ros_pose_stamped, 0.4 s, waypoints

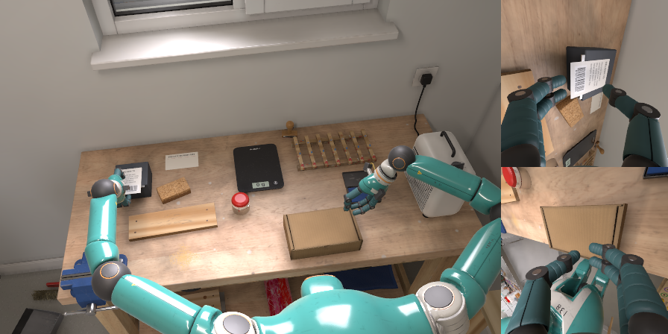R 433 -164 1034, -3 49 -87, 3 -87 -49, 13, tips 0 -15 146, 12 14 146, -12 14 146. L 653 554 1002, 64 -1 -77, 77 0 64, 54, tips 0 36 145, 12 -35 146, -12 -35 147. Base. Camera -310 203 2194, 64 -5 -77, -13 -99 -4
right_pose: {position: {x: 0.4328, y: -0.1638, z: 1.0345}, orientation: {x: -0.967, y: -0.020, z: 0.011, w: 0.254}}
right_gripper: {position: 0.0125}
right_thumb: {thumb_x: 0.0000, thumb_y: -0.0152, thumb_z: 0.1455}
right_index: {index_x: 0.0115, index_y: 0.0145, index_z: 0.1461}
right_middle: {middle_x: -0.0115, middle_y: 0.0144, middle_z: 0.1462}
left_pose: {position: {x: 0.6533, y: 0.5536, z: 1.0023}, orientation: {x: 0.665, y: 0.664, z: 0.240, w: 0.244}}
left_gripper: {position: 0.0536}
left_thumb: {thumb_x: 0.0000, thumb_y: 0.0357, thumb_z: 0.1451}
left_index: {index_x: 0.0115, index_y: -0.0351, index_z: 0.1462}
left_middle: {middle_x: -0.0115, middle_y: -0.0348, middle_z: 0.1465}
base: {forward: 0.0000, left: 0.0000, turn_left: 0.000}

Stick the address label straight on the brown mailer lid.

right_pose: {position: {x: 0.4337, y: -0.1700, z: 1.0355}, orientation: {x: -0.964, y: 0.003, z: 0.003, w: 0.266}}
right_gripper: {position: 0.0127}
right_thumb: {thumb_x: 0.0000, thumb_y: -0.0155, thumb_z: 0.1451}
right_index: {index_x: 0.0115, index_y: 0.0148, index_z: 0.1462}
right_middle: {middle_x: -0.0115, middle_y: 0.0147, middle_z: 0.1463}
left_pose: {position: {x: 0.6567, y: 0.5543, z: 0.9752}, orientation: {x: 0.664, y: 0.664, z: 0.242, w: 0.243}}
left_gripper: {position: 0.0540}
left_thumb: {thumb_x: 0.0000, thumb_y: 0.0359, thumb_z: 0.1451}
left_index: {index_x: 0.0115, index_y: -0.0355, index_z: 0.1462}
left_middle: {middle_x: -0.0115, middle_y: -0.0353, middle_z: 0.1470}
base: {forward: 0.0000, left: -0.0001, turn_left: 0.000}
